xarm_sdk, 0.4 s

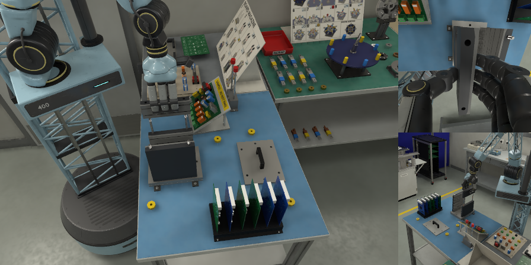R 408 288 283, 13 -6 -99, 89 -43 15, 17, tips 0 -21 176, 30 19 178, 0 19 178, -30 19 178. Base. Camera 1076 29 928, -58 33 -75, 53 85 -4
arm.set_servo_cartesian([408.3, 288.0, 282.5, 171.4, 0.0, 64.2])
arm.set_gripper_position(95)
arm.move_thumb(0.0, -21.2, 175.6)
arm.move_index(30.3, 19.3, 177.7)
arm.move_middle(0.0, 19.2, 178.0)
arm.move_ring(-30.3, 19.2, 178.1)
base.move(0.0, 0.0, 0.0)

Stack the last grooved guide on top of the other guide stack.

arm.set_servo_cartesian([408.5, 288.3, 275.6, 171.5, 0.0, 64.1])
arm.set_gripper_position(12)
arm.move_thumb(0.0, 3.7, 164.8)
arm.move_index(30.3, 7.6, 173.7)
arm.move_middle(0.0, 6.2, 173.0)
arm.move_ring(-30.3, 6.0, 173.6)
base.move(0.1, 0.0, 0.0)
